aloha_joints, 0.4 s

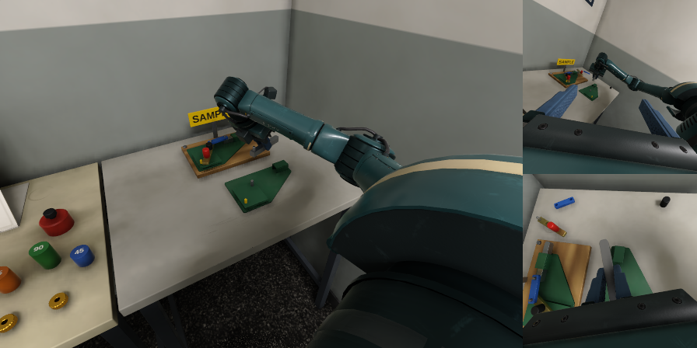R joints 53 50 -41 81 -149 109 93, 522 -491 974, 5 -53 -85, -100 -10 0, 15. L joints 35 44 -22 124 -68 50 -21, 396 58 1182, 13 -99 -7, -96 -15 24, 110. Torso joints 427. Base. Camera 91 -60 1366, 55 -54 -64, -70 -72 0
[0.603, 0.770, -0.383, 2.171, -1.195, 0.881, -0.359, 1.00, 0.928, 0.867, -0.718, 1.417, -2.603, 1.894, 1.625, 0.14, 0.427, 0.000, 0.000, 0.000]

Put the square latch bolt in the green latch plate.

[0.601, 0.771, -0.382, 2.171, -1.194, 0.881, -0.361, 1.00, 1.034, 0.755, -0.950, 1.244, -2.507, 1.916, 1.975, 0.00, 0.427, 0.000, 0.000, 0.000]
